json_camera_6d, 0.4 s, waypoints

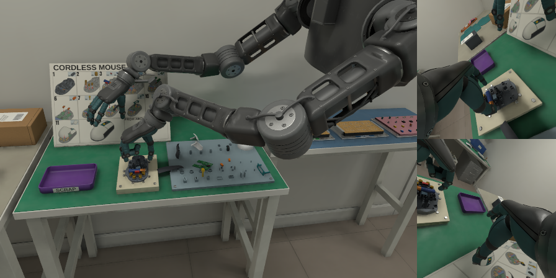R -342 -68 1033, -27 85 46, -56 25 -79, 96, tips 15 -12 123, 21 106 124, 4 106 125, -13 107 122. L -222 57 927, -5 86 50, 98 -5 17, 38, tips 15 -8 125, 15 -80 125, 7 -43 74, -10 -40 66. Base. Camera 587, 5 -86 -50
{"right": {"position": [-0.342, -0.068, 1.033], "rotation": [0.781, 0.473, -0.408, -0.562, 0.246, -0.790], "gripper": 0.096, "thumb": [0.015, -0.012, 0.123], "index": [0.021, 0.106, 0.124], "middle": [0.004, 0.106, 0.125], "ring": [-0.013, 0.107, 0.122]}, "left": {"position": [-0.222, 0.057, 0.927], "rotation": [-0.176, -0.500, 0.848, 0.983, -0.049, 0.175], "gripper": 0.038, "thumb": [0.015, -0.008, 0.125], "index": [0.015, -0.080, 0.125], "middle": [0.007, -0.043, 0.074], "ring": [-0.010, -0.040, 0.066]}, "base": [0.000, 0.000, 0.000]}

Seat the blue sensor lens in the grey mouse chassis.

{"right": {"position": [-0.342, -0.068, 1.033], "rotation": [0.781, 0.473, -0.408, -0.562, 0.246, -0.790], "gripper": 0.096, "thumb": [0.015, -0.012, 0.123], "index": [0.021, 0.106, 0.124], "middle": [0.004, 0.106, 0.125], "ring": [-0.013, 0.107, 0.122]}, "left": {"position": [-0.222, 0.057, 0.927], "rotation": [-0.176, -0.500, 0.848, 0.983, -0.049, 0.175], "gripper": 0.030, "thumb": [0.015, -0.014, 0.125], "index": [0.015, -0.072, 0.125], "middle": [0.007, -0.043, 0.074], "ring": [-0.010, -0.040, 0.066]}, "base": [0.000, 0.000, 0.000]}
